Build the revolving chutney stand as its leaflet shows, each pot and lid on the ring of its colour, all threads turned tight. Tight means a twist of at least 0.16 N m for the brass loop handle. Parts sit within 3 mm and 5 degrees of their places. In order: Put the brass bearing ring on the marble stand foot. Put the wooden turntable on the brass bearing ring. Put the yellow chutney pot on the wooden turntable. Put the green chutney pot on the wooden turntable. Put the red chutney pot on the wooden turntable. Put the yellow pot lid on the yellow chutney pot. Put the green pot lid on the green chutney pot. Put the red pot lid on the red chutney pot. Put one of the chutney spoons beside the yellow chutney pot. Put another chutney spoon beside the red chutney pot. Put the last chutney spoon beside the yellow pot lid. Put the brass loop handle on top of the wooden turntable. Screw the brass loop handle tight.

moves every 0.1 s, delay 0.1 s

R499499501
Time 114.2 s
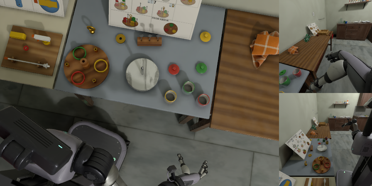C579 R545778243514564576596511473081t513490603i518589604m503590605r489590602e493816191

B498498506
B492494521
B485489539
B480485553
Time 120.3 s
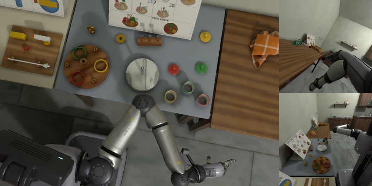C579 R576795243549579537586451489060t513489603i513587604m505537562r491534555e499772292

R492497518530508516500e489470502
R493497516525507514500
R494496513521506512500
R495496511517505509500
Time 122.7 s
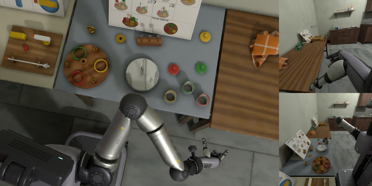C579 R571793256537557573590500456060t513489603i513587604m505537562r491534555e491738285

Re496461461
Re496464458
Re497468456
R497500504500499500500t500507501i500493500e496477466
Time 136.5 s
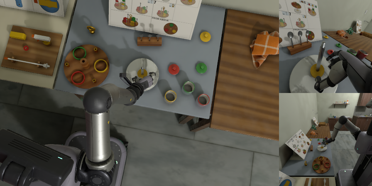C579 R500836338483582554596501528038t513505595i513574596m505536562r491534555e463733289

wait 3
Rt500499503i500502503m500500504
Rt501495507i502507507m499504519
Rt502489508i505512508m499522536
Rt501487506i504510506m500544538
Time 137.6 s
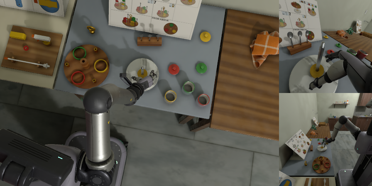C579 R500836337483583554596501528080t514491604i518588605m505578606r491534556e463733289

hold
hold
Re513497496
Re528494492
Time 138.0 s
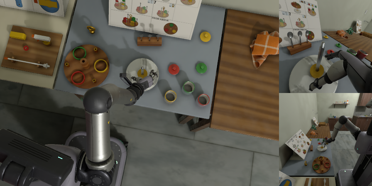C579 R500836337483583554596501528081t513490603i520588605m506589605r491534556e463733289

Re541493488
Re546495486
Re549498484
Re551502482
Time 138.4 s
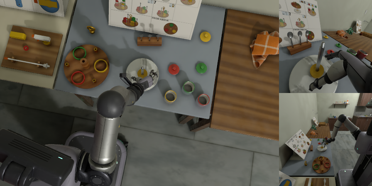C579 R500836337483583554596501528081t513489603i520588605m506589605r491534556e474731286

Re552506480
Re553510479
Re552515477
Re552520476
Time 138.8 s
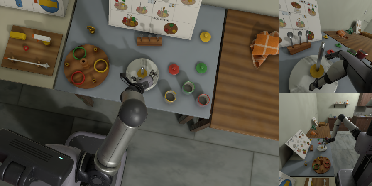C579 R500836338483583554596501528081t513489603i520588605m506589605r491534556e491732279

R499499500500500500500e550526474
R499499500e548530473
Re544535473
Re540537473
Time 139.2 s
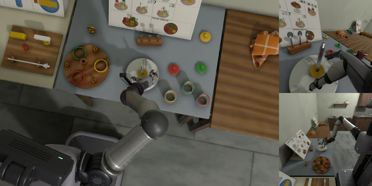C579 R500836338484583554596501528081t513489603i520588605m506589605r491534556e509740271

R499498500t499507501i500497500m500497500e535538474
R499491500t499516501i500488500m500488500e524525477
R499481500t500516501i500489500e513508480
R499465500t500512500m500488500e505490479
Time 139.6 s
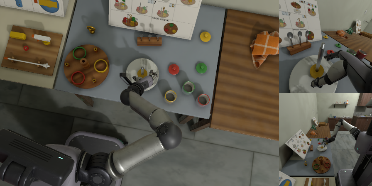C579 R501835338484583554596501528069t512500605i520579607m506583605r491534556e521752263

R498453500t500505500i500492499m500488500e501481477
R493443501500501500500t500506500i500495500m500493500e497476478
R485441502501502500500t500504500i500495500m500495500
R469452505502505500500i500499500m500499500
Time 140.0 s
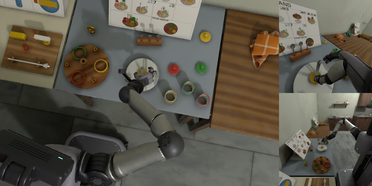C579 R500821338484583554596501527051t513508605i520571605m505571605r491534556e522747255

R453468508503507500500t500507500i500497500m500497500r500500499
R440489511504509500500t500501500i500499500m500499500r501500500
R435504512505510500500t500506499i500496500m500496499r500500499
R434514511505510500500t500497500i500499500m500499500r500500501
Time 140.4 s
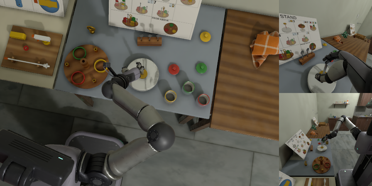C579 R487808340488581558598500521043t513514605i520569605m505568605r492534555e513738262

R434517511505510500500
R434518510505509500500
R433518511505509500500
R434518511505509500500
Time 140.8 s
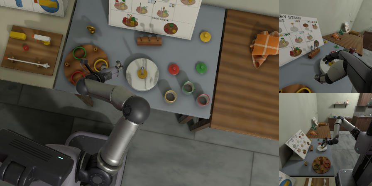C579 R462814344496577564600499507044t513511605i520567605m505567605r492534556e494738282

R435518511505510500500
R439517509504509500500
R445517508504508500500
R457517506503506500500
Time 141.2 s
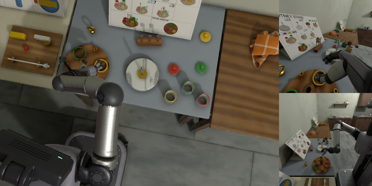C579 R441820348504573568600499495044t512511605i520567605m505567605r492534556e472745295

R468517504503504501500
R482513502
R492509501
R498504500
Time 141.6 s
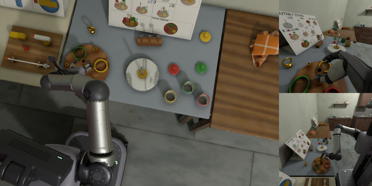C579 R431826350507571570600500490044t512511605i520567605m505567605r492534556e459753299

R500501500500500500500
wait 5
R500500499
hold
hold
R501506501
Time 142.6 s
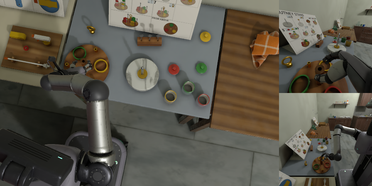C579 R430827350507571570600500491044t512511605i520567605m505567605r492534556e459754300

R501513502
R501518504
R500518504t500504500i500496500m500496500
R500513503t500505500i500495500m500495500
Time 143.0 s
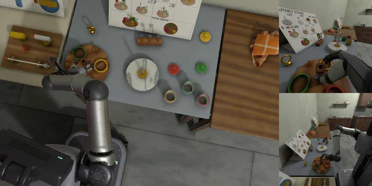C579 R431831351507571570600500491044t512511605i520567605m505567605r492534556e458756300

R500508501t500505500i500495500m500495500
Rt500505500i500495500m500495500
R500501500t500504500i500495500m500495500
R500501500t500504500i500495500m500495500
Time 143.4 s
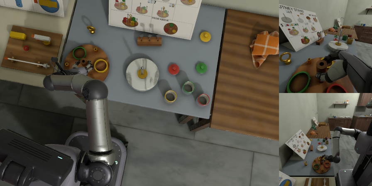C579 R431834351507571570600500491032t513517605i520561605m505561605r492534556e457759301

Rt500504500i500495500m500495500
Rt500500499i500495500m500499500
R499500500t500505499i500498499m500497499r500500499
Rt501516496i499493498m500492497r500500498
Rt502527491i498489496m499488495r500500497
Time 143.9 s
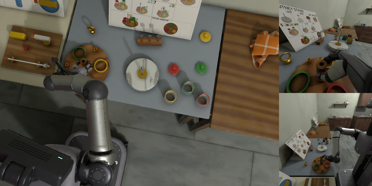C579 R431834351507571570600500490027t513518604i520557605m505558605r492534556e457759301

Rt503529489i498486495m499486494
Ri498485495m499486494r500500498
R500500500t503527490r500500498
Rr500500498
Rr500500498
hold
R500501500r500500498
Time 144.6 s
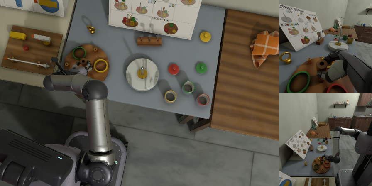C579 R431834351507571570600500491023t512521604i520557605m505557605r492534551e457759301

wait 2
R500490500r500501498
R501478500
R503461501501499500500
R507448500e519469490
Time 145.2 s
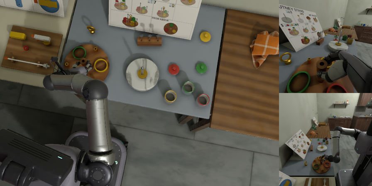C579 R431832352507572570600500491023t512521604i520557605m505557605r492534548e458757301

R516439501501497499500t504527490r500501499
R526437503500494499500
R539444505500491500500
R550453506500489500500
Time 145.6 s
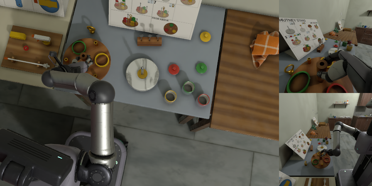C579 R436814352505571570600499494023t512521604i520557605m505557605r492535547e466746296

R559463506500487500500
R564470504500486500500
R566474499500485500500
R567476492500485500500
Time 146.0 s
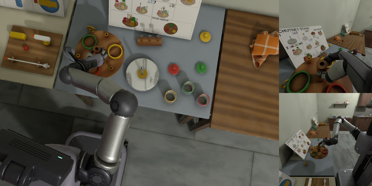C579 R454800355494571570600500509023t512521604i520557605m505557605r492536547e487736285

R566476485500486499500
R564477479500486499500
R562479475500486500500e559525427
R559482473500486500500
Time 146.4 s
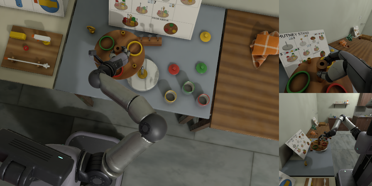C579 R477792352482572568597499526023t512521604i520557605m505557605r492536547e510736265

R551491474500488500500
R541500478501490500500
R527511485500493500500
R517518491
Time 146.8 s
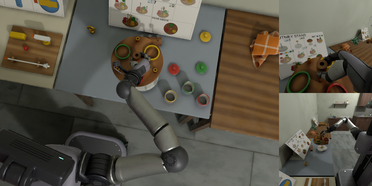C579 R496789343472571564592500540023t512521604i520557605m505557605r492536547e526749242

R507516496
R503510498
R500503499t505528490i498485495m500486495r500501500
R499501499500500500500
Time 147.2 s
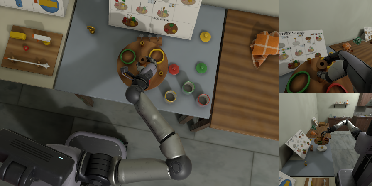C579 R500794341470571563590500543023t512521604i520557605m505557605r492536547e529756238

hold
hold
hold
hold
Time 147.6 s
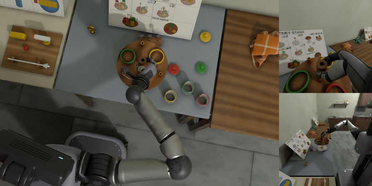C579 R500795341470572563590500543023t513521604i520557605m505557605r492537547e529756238

hold
R498497499
hold
hold
hold
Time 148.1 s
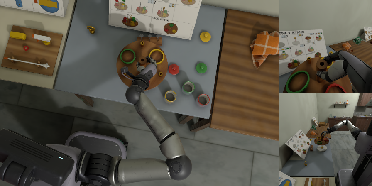C579 R500795341470572563590500543023t513521604i520557605m505557605r492537547e529756238

R499500500499500499500
R499502500498500498500
R499504499
R499506499
R499508499499500499500
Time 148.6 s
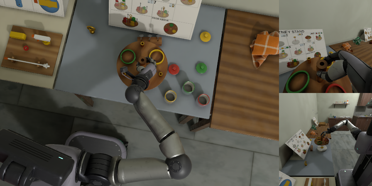C579 R500795341471573562590499543023t513521604i520557605m505557605r492537547e529755238

R499510499
R499510500
R498510500
R499511500
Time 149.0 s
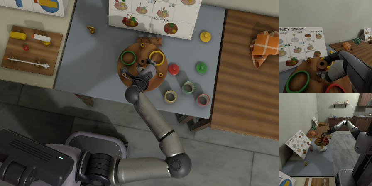C579 R500799341471574561590499543023t513521604i520557605m505557605r492537547e529756239

R499513499
R499520499
R499527499
R499532499
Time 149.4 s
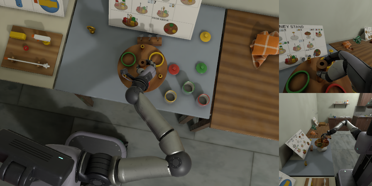C579 R500804341471574561590499543023t513521604i520557605m505557605r492537547e529757240

R499534500
R499533500
R499532499
R499526499
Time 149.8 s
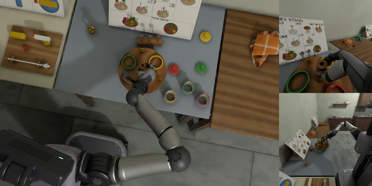C579 R500814341471574561590499543023t513521604i520557605m505557605r492537547e529759244

R499520499
R499511499
R499506499
hold
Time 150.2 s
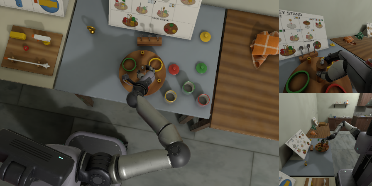C579 R500824341471574561590499543023t513521604i520557605m505556605r492537547e529760248

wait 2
R499500500t501515496i499492498m500493498
Rt499500500i499500500m500499500
Rt500499500i500502500m500502500
Rt500498500i500503500m500503500
Rt500497500i500503500m500504500
Rt500497500i500503500m500504500
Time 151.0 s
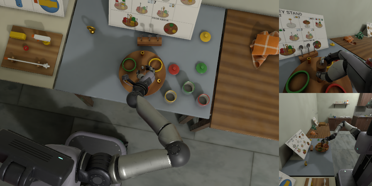C579 R500825341471574561590499543028t513518604i520559605m505558605r492537547e529761248

Rt500496500i500501500m500502500
Rt500499500i500501500m500501500r500499504
R500495498t500494500i500506500m500506500
R501487496t500496500r500499504
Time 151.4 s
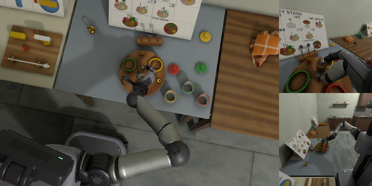C579 R500825341471574561590499543034t513515604i520561605m505562605r492537547e529761248

R502477494t500496500r500499504
R503470493r500499504e504504477
R509476487500503500500t500493500i500507500m500507500
R522491477501509500500t500489500i500511500m500511500r500499502
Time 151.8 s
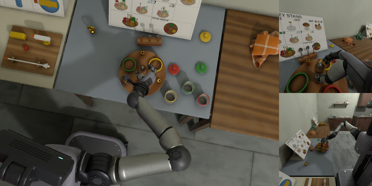C579 R501820339472574561590499543043t513511604i520567605m505567605r492535552e530761243

R533508467501515501500
R539519461501518501500
R540524460501519501500t500498500e491579446
R540527459501519501500e482571447
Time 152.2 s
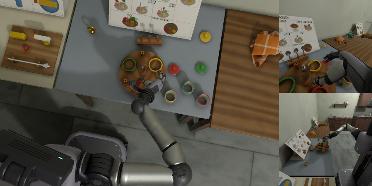C579 R511819330480573565595499530064t513501605i520578605m505578605r492534555e532775228

R539527461501519500500e477556455
R536525465501518500500
R530522471501515500500
R523520478501511500500
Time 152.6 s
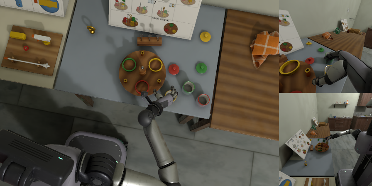C579 R524827318492572569599500512065t512500605i520578605m505578605r492534555e525797212

R515516486500507500500
R508510493
R502505498
hold
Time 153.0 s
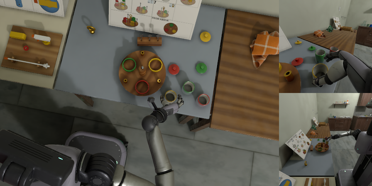C579 R532834311501572570600500499065t512500605i520578605m505578605r492534555e521801206

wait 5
R500500501
hold
hold
hold
R499506503
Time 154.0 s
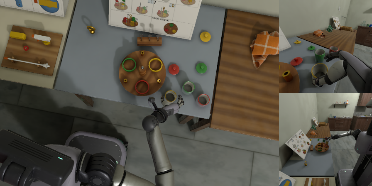C579 R532834311501572570600500499065t512500605i520578605m505578605r492534555e522801206

R499512504501501500500
R500517506
R500517505t500504500i500495500m500496500e502502507
R500513504m500495500e501503505
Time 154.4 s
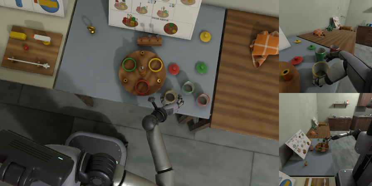C579 R532838312501571570600500498065t512500605i520578605m505578605r492534555e522801208

R499508502t500504500i500495500m500495500
R499503501t500504500i500495500m500495500
R499501501t500504500i500495500m500495500
Rt500504500i500495500m500495500
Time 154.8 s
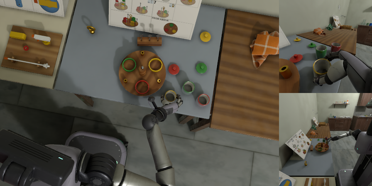C579 R533841313501571571600500498055t513505605i520572605m505573605r492534555e523802209

R499501501t500504500i500495500m500495500
Rt500503500i500498500m500499500
Rt500510500i499496500m500496499r500500499
Rt501517498i499493499m500493498r500500497
Rt501518498i499492499m500492498
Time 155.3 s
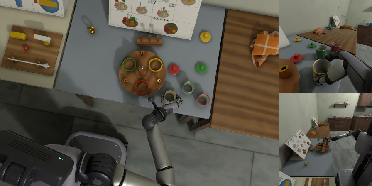C579 R533841313501571571600500498050t513507605i520569605m505570605r492534555e523802209

Rt501518498i499490499m500491498
Rr500500498
Rt500518498r500500498
R500499500r500500498
R500491501
R499481501r500500498
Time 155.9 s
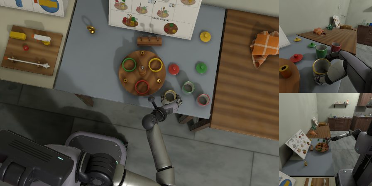C579 R533841313501571570600500498048t513508605i520568605m505569605r492534551e523802209

R498467504500499499500
R495457508500498499500e505491505
R492452518500495499500t502518498r500501499e510486516
R487453529500492500500
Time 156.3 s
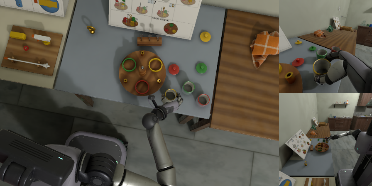C579 R532835313501571570600500498048t512508605i520568605m505569605r492534549e524800210

R482464542500488500500
R479477551500485500500
R478491555500484500500r500501499e515409561
R478500555500484500500e502412567
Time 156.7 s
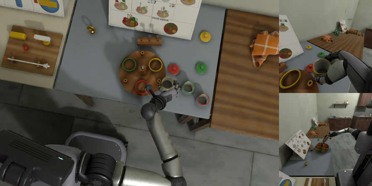C579 R527820326492571570599500511048t512508605i520568605m505569605r492535548e530786222

R477506551499485500500e493436563
R478509546500486500500
R482511536500489501500
R487512525500492501500
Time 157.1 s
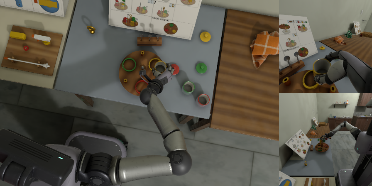C579 R519820344481571567596499528048t512508605i520568605m505569605r492536547e530761243

R492509514
R496505506
R499502501
hold
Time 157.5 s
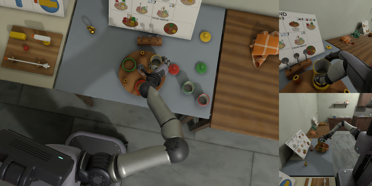C579 R516824351475571566594500535048t512508605i520568605m505569605r492536547e527759251

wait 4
R499499499
hold
R499499499
hold
hold
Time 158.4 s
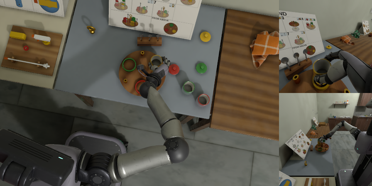C579 R516824350475571566594500535048t512508605i520568605m505569605r492536547e528759251

R498504499
R498508498501500500500
R498512498
R499512499
R499510500
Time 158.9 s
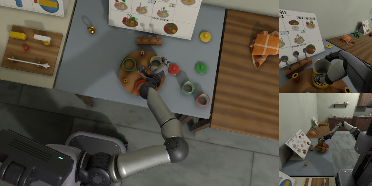C579 R516827350475571566594500535048t512508605i520568605m505569605r492536547e528760252

R499506500
hold
hold
hold
